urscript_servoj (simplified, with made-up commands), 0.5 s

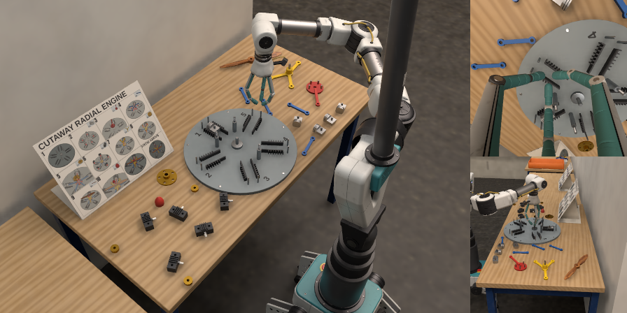R joints 103 53 -85 95 -87 99 112, 557 -229 130, 1 0 -100, -36 93 0, 15, tips 0 -14 200, 12 7 200, -12 7 199. Torso joints 251. Base. Camera -163 893 1346, 39 -52 -76, -80 -59 -1
servoj([1.7943, 0.9210, -1.4756, 1.6614, -1.5097, 1.7238, 1.9513])
rq_move(233)
set_thumb([0.000, -0.014, 0.200])
set_index([0.012, 0.007, 0.200])
set_middle([-0.012, 0.007, 0.199])
set_torso([0.251])
set_base([0.000, 0.000, 0.0000])

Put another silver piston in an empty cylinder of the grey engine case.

servoj([1.8095, 1.3475, -1.4638, 1.9066, -1.4876, 1.7636, 1.8692])
rq_move(232)
set_index([0.013, 0.007, 0.200])
set_middle([-0.013, 0.007, 0.199])
set_base([0.000, 0.000, -0.0001])
